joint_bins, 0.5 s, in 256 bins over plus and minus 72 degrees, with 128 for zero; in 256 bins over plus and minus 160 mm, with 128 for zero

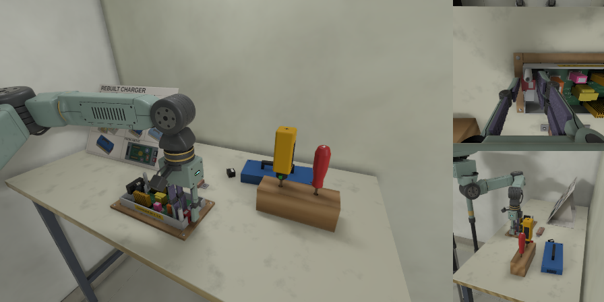R joints -57 97 85 132 81 89 104, 571 -62 834, -1 0 -100, 0 100 0, 33. Torso joints 619. Base. Camera 274 -333 1182, 80 42 -43, 46 -89 -3

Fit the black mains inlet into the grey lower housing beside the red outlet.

128 131 122 126 122 131 129 69 128 128 128 128
